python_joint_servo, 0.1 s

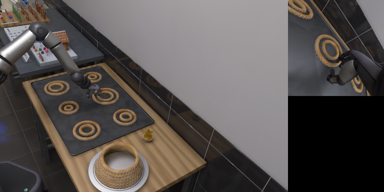R joints 123 14 -37 104 -43 23 59, 447 -453 54, -1 -1 -100, 80 -60 0, 14, tips 14 21 91, 14 58 91, 6 36 62, -8 34 55. Torso joints 773. Base. Camera -652 -1095 1022, 77 23 -60, 35 -93 9
arm.servo_j([2.142, 0.241, -0.647, 1.815, -0.750, 0.404, 1.027])
arm.gripper.move(0.014)
arm.move_thumb(0.014, 0.021, 0.091)
arm.move_index(0.014, 0.058, 0.091)
arm.move_middle(0.006, 0.036, 0.062)
arm.move_ring(-0.008, 0.034, 0.055)
torso.move(0.773)
base.move(0.000, 0.000, 0.000)

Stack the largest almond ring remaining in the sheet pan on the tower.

arm.servo_j([2.038, 0.221, -0.599, 1.738, -0.699, 0.420, 1.026])
arm.move_thumb(0.014, 0.020, 0.091)
arm.move_middle(0.006, 0.036, 0.061)
